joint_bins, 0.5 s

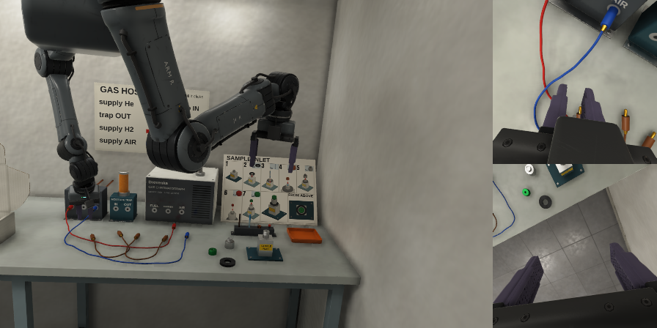R joints 16 -5 -30 98 19 -113 139, 461 -26 1170, 2 9 -100, 81 -59 -4, 94. L joints -40 56 -43 92 13 -49 146, 10 485 875, 1 41 -91, 100 -3 0, 23. Torso joints 729. Base. Camera -17 -841 1373, 43 88 -21, 90 -43 8

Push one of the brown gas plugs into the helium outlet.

128 128 128 128 128 128 128 255 139 105 136 133 119 100 135 64 127 128 128 128
